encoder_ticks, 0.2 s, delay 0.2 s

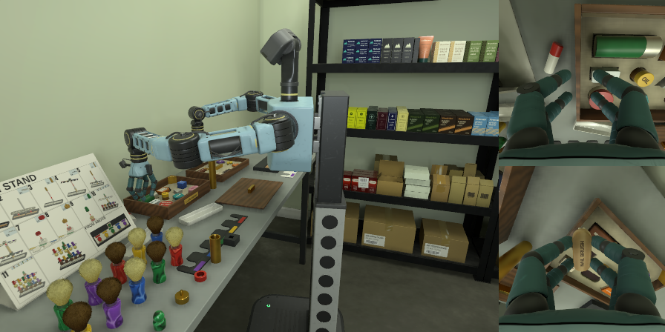R joints 99 55 -105 95 -86 82 -76, 504 -279 105, 0 0 -100, 43 -90 0, 21, tips 18 -18 130, 19 19 131, -19 18 131, -19 -18 131. L joints 81 24 -82 65 -99 90 -63, 582 150 83, -1 0 -100, -22 -98 0, 28, tips 19 22 131, 19 -22 131, -19 -22 131, -19 22 131. Torso joints 699. Base. Camera -14 1208 553, 17 -94 -30, -98 -17 -1
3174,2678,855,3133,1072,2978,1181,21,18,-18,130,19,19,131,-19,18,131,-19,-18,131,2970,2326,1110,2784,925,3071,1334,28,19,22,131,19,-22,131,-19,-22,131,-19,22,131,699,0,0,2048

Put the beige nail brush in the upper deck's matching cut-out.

3185,2816,854,3262,1047,2994,946,6,18,-8,126,19,3,125,-19,3,124,-19,-3,126,2970,2325,1110,2783,925,3071,1334,28,19,22,132,19,-22,131,-19,-23,131,-19,22,131,699,0,0,2048
